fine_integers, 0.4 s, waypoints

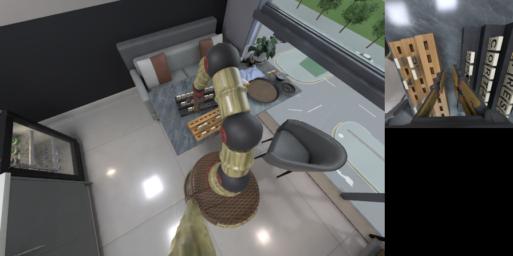R 591 -56 117, 1 0 -100, 100 9 1, 19. Base. Camera 38 172 1017, 41 -14 -90, -31 -95 0
59071,-5577,11718,21127,23184,67,1908,0,0,0

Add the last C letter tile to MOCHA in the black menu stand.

46535,-4215,10231,19950,24341,8,1907,0,2,0
